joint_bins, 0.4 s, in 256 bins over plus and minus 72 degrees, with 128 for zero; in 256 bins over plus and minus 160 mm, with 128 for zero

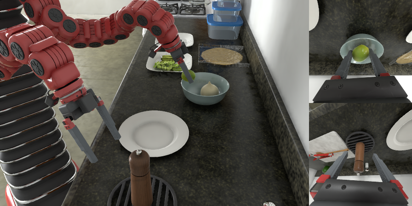R joints 2 20 -22 16 -25 -32 -2, 734 95 166, 46 20 -87, -39 92 0, 80. L joints 15 12 31 24 45 -36 39, 537 559 115, 24 38 -89, -85 52 0, 50. Torso joints 792. Camera 1194 -89 619, -67 49 -57, 60 80 -2

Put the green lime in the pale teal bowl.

128 128 128 128 128 128 128 255 127 128 128 128 127 128 128 146 128
